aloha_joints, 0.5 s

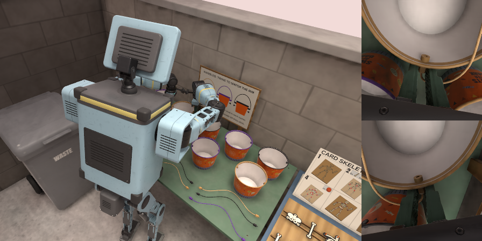R joints 92 17 -84 59 78 -86 -53, 594 -138 125, 0 -1 -100, 100 9 0, 12. L joints 94 7 -89 55 82 -84 -36, 577 54 125, -1 0 -100, -100 -9 1, 12. Torso joints 489. Base. Camera -610 -516 1081, 71 29 -64, 42 -91 5
[1.641, 0.122, -1.562, 0.968, 1.438, -1.471, -0.628, 0.11, 1.603, 0.293, -1.473, 1.035, 1.363, -1.503, -0.922, 0.11, 0.489, 0.000, 0.000, 0.000]

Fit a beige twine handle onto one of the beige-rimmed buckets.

[1.641, 0.122, -1.561, 0.963, 1.440, -1.477, -0.632, 0.23, 1.602, 0.291, -1.471, 1.026, 1.366, -1.510, -0.921, 0.23, 0.489, 0.000, 0.000, 0.000]
